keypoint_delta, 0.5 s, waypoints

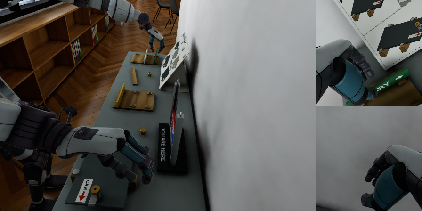R -20 388 274, 63 76 -17, 73 -65 -20, 29, tips 21 33 153, 30 83 154, 6 83 155. L 22 571 1540, -1 100 3, -100 -2 7, 24, tips 21 -36 153, 30 -80 155, 6 -81 155. Base. Camera 663, 4 58 81, 100 -7 0

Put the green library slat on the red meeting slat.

R500500499503497499496503501t500500500i500500500 L499506509507501491498500492t500499500i500501500m500501500 B500500500
